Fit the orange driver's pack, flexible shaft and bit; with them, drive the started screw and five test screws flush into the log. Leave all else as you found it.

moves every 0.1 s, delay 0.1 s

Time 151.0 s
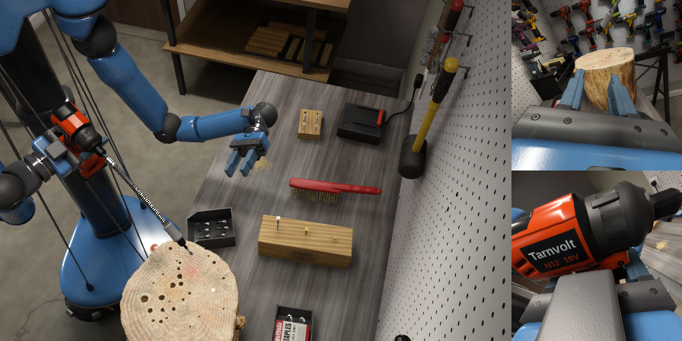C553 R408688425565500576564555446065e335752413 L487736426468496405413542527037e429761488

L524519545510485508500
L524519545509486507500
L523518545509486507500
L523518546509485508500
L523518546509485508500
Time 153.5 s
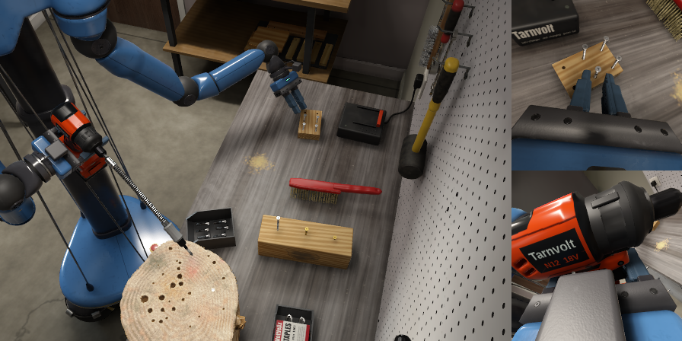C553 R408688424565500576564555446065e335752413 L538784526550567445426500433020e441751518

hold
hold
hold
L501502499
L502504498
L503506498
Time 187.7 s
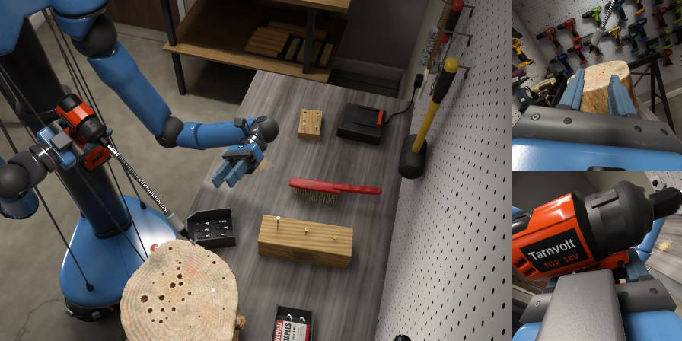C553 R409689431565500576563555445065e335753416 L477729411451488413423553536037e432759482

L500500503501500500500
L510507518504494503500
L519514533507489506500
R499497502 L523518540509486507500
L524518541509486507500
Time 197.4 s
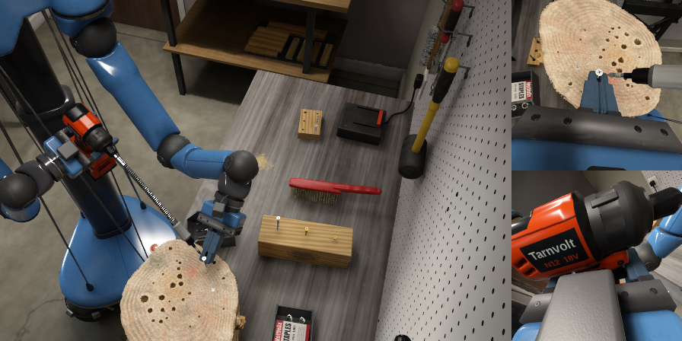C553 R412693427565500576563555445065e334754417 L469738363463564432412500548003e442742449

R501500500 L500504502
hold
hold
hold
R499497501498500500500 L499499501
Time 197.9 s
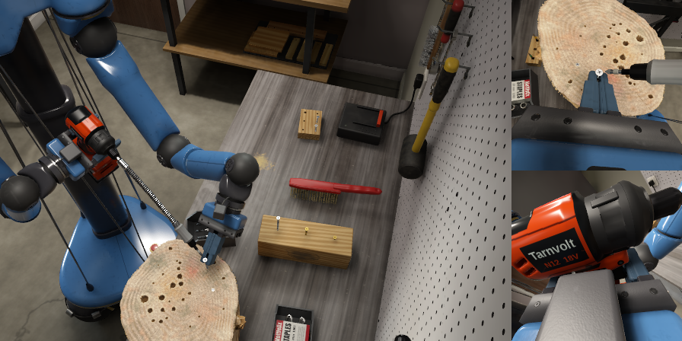C553 R413694427565500576563555445065e334754417 L470740363463563432412500548003e441743450

hold
R500498501 L500500501
R501500500 L499501501
R502502499 L499501501
R502503499 L499501501
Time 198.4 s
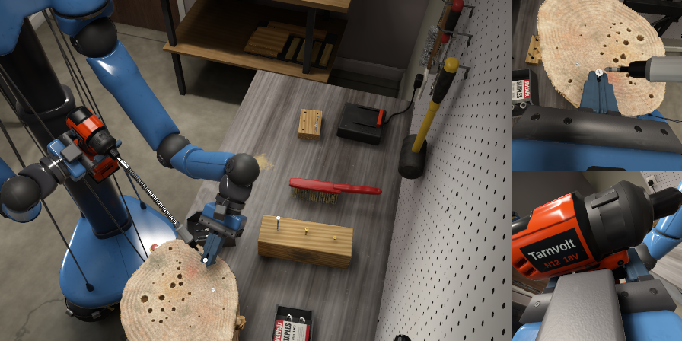C553 R414694427565501576563554445065e334753417 L470740363463563432412500548003e441743450

R501502499
R500502500
R499502501
R498502501
R498502502
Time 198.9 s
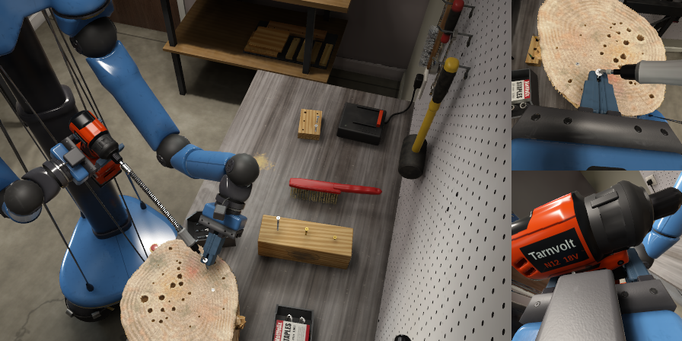C553 R414697426565501576563554445065e334754417 L470740363463563432412500548003e441744450

R497502503
R496502503
R497501503
R498500502
hold
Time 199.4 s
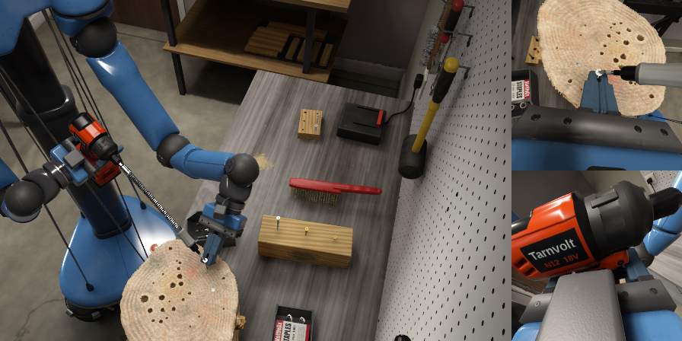C553 R413699427565501576563554445065e332756419 L470740363463563432412500548003e441744450

R499498501
hold
hold
L499501501500500500532
hold
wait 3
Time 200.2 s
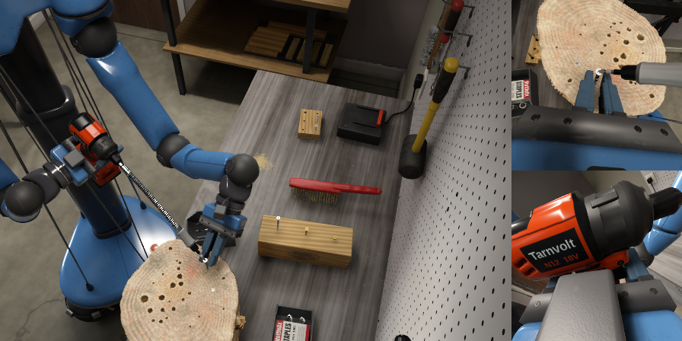C553 R413700427565501576563554445065e332756419 L470741363463563432412500548020e441744450

hold
hold
hold
L500496503
L503493507
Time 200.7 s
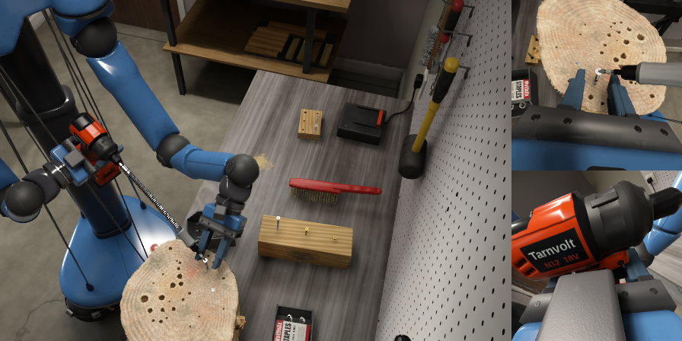C553 R413700427565501576563554445065e332756419 L470741363463563432412500548035e441744450

L503490510497501499500
L501489510491504498500
L498490508486507498500
L496491506485508497500
L495492504484508497500
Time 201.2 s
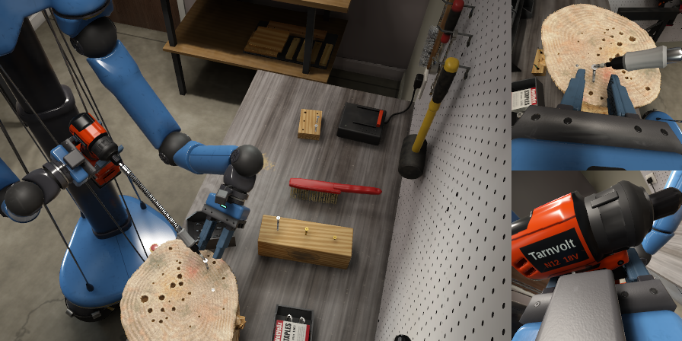C553 R413700427565501576563554445065e332756419 L471736367459554426416510554035e442745454

L495493504484508497500
L495493505484509497500
L495493505484509497500
L495493505484508497500
L495493505484508497500
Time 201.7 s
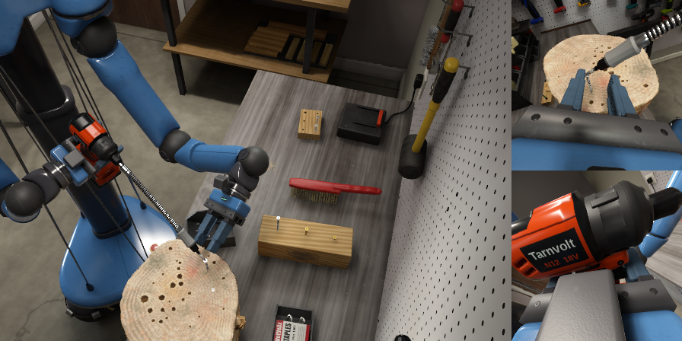C553 R413700427565501576563554445065e332756419 L468733369449533420427532560035e440748459

L494493506484508498500
L494493506484508498500
L495493506484508497500
L495493506483509497500
L494493506484509497500
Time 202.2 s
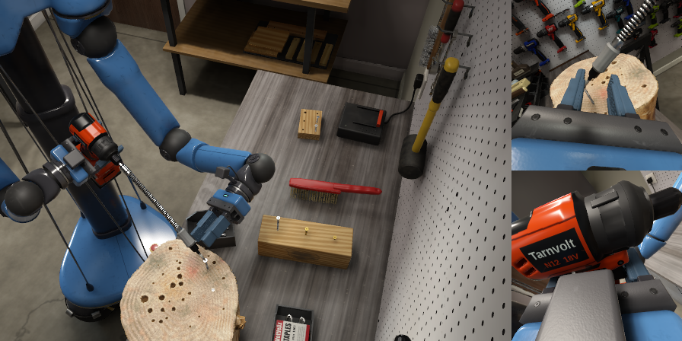C553 R413700427565501576563554445065e332756419 L466729372438511422438554557035e440750461

L494493506484508497500
L494493507484508497500
L494493507484508497500
L494493507484508497500
L493493506484508497500
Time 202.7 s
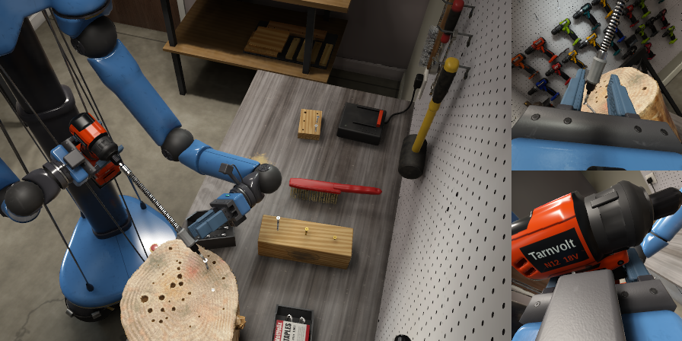C553 R413700427565501576563554445065e332756419 L463726375427492432450573546035e442748460

L489494501488507497500
L483495493494504498500
L482495489
L484496490
L489497494
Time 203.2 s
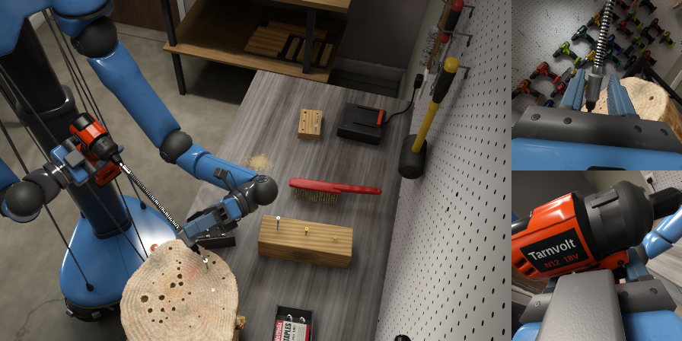C553 R413700427565501576563554445065e332756419 L456723373421485440456581539035e441747457

hold
hold
L500499501500500500464
hold
L499499501
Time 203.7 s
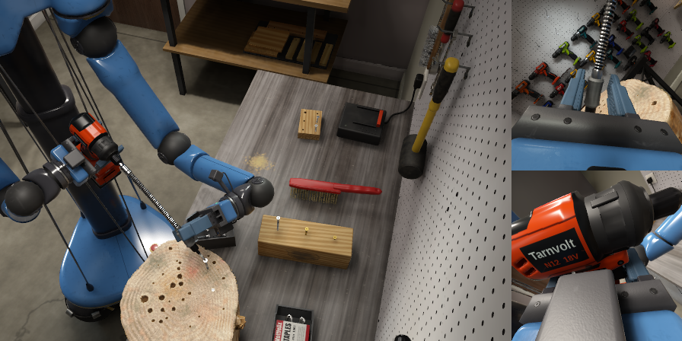C553 R413700427565501576563554445065e332756419 L455723371421485440455581539035e440748456

hold
hold
hold
hold
hold
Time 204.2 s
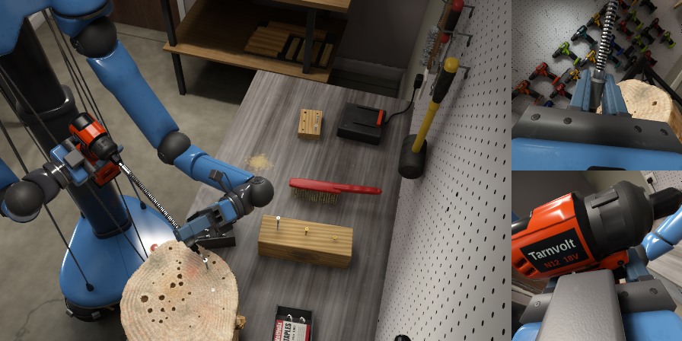C553 R413699427565501576563554445065e332756419 L454723371421485440456581539020e440747456

R503496497 L501497500503500504500
R508494493498500499500 L503495498506500508500
R513493489498500498500 L504493497508500511500
R516493486498500498500 L506492496511501514500
R518494484498500499500 L506492495512501515500
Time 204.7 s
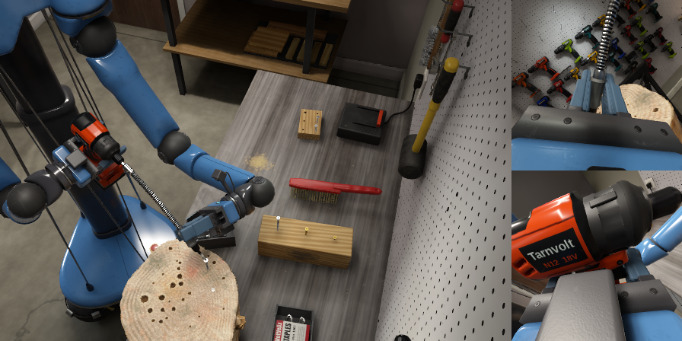C553 R417697424565500576566550444066e334754417 L456721370424481438446571545020e440747456

R519494484498500499500 L506493495512501515500
R519494484499501500500 L506494494512501515500
R519493484500501500500 L507494494513501514500
R518493484500500500500 L507495494513501515500
R518494484499500501500 L507496494512501515500
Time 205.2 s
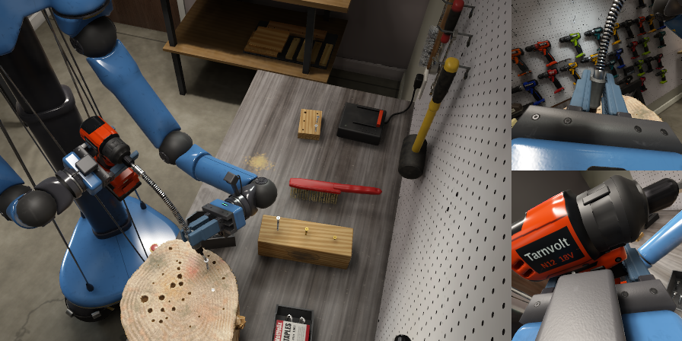C553 R426693417565500576569542441067e341747411 L461717366429476434431543558021e442746455

R518494484499500501500 L507497494512501515500
R518494484500500500500 L508498493513501515500
R518493484500501500500 L509499493513501514500
R518493485499501500500 L508500493512500513500
R515494487499500500500 L506502495509500510500
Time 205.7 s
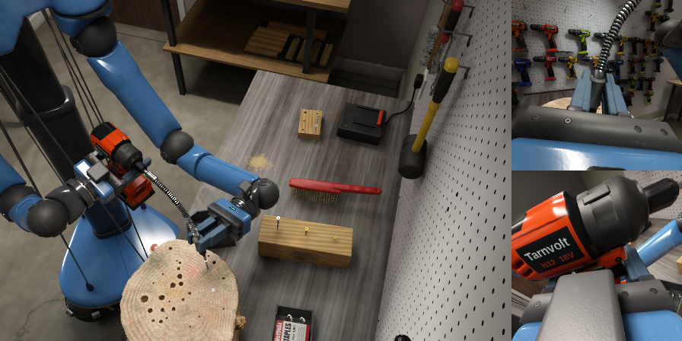C553 R435690409565500576570537439066e348740405 L466715362435473429425511565021e443744454

R511495490500500500500 L503504497506500506500
R506496495
L499504501502501501500
R500498499500500501500
hold
